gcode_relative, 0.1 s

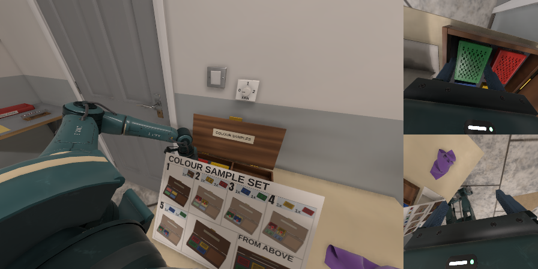R 332 -401 415, 0 0 -100, -34 -94 0, 110. L 398 381 47, 7 -3 -100, 95 32 6, 64. Base. Head 40 33. Camera 98 57 548, 64 54 -55, 64 -77 0

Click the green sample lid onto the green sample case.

T2 G91 G1 X0.0 Y-0.4 Z-0.6 A0.2 B0.8 C0.0 S56.0
